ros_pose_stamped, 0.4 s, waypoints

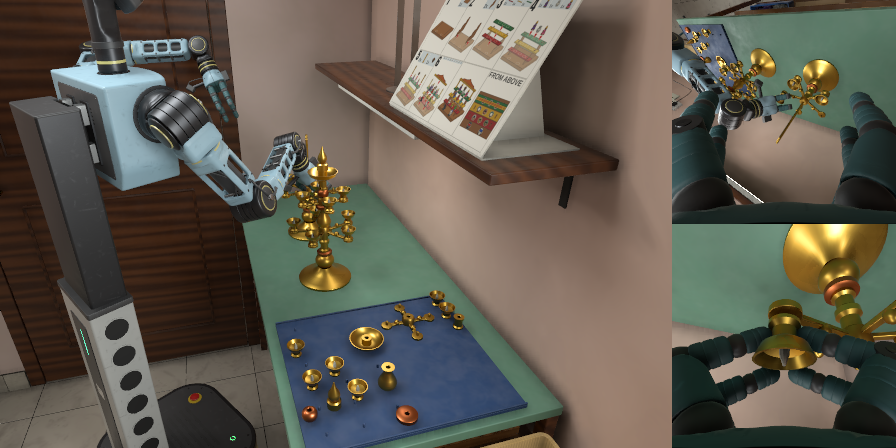R 590 -82 170, 50 -3 -86, 7 100 0, 16, tips 19 -16 109, 19 16 109, -19 11 107, -19 -11 107. L 460 201 420, -2 -59 -81, 56 66 -50, 112, tips 19 66 131, 19 -66 131, -19 -66 131, -19 66 131. Base. Camera -369 -1130 782, 63 63 -45, 71 -71 -1
right_pose: {position: {x: 0.5901, y: -0.0823, z: 0.1701}, orientation: {x: 0.031, y: 0.965, z: -0.009, w: 0.260}}
right_gripper: {position: 0.0158}
right_thumb: {thumb_x: 0.0186, thumb_y: -0.0156, thumb_z: 0.1088}
right_index: {index_x: 0.0186, index_y: 0.0163, index_z: 0.1089}
right_middle: {middle_x: -0.0186, middle_y: 0.0113, middle_z: 0.1075}
right_ring: {ring_x: -0.0186, ring_y: -0.0113, ring_z: 0.1075}
left_pose: {position: {x: 0.4601, y: 0.2011, z: 0.4202}, orientation: {x: 0.280, y: 0.908, z: -0.300, w: 0.084}}
left_gripper: {position: 0.1117}
left_thumb: {thumb_x: 0.0186, thumb_y: 0.0661, thumb_z: 0.1310}
left_index: {index_x: 0.0186, index_y: -0.0661, index_z: 0.1310}
left_middle: {middle_x: -0.0186, middle_y: -0.0661, middle_z: 0.1310}
left_ring: {ring_x: -0.0186, ring_y: 0.0661, ring_z: 0.1310}
base: {forward: 0.0000, left: 0.0000, turn_left: 0.000}

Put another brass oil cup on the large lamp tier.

right_pose: {position: {x: 0.5908, y: -0.0825, z: 0.1640}, orientation: {x: 0.031, y: 0.965, z: -0.009, w: 0.260}}
right_gripper: {position: 0.0003}
right_thumb: {thumb_x: 0.0186, thumb_y: -0.0133, thumb_z: 0.1076}
right_index: {index_x: 0.0186, index_y: 0.0137, index_z: 0.1076}
right_middle: {middle_x: -0.0186, middle_y: 0.0109, middle_z: 0.1074}
right_ring: {ring_x: -0.0186, ring_y: -0.0109, ring_z: 0.1074}
left_pose: {position: {x: 0.4601, y: 0.2011, z: 0.4203}, orientation: {x: 0.280, y: 0.908, z: -0.299, w: 0.084}}
base: {forward: -0.0001, left: -0.0001, turn_left: 0.000}
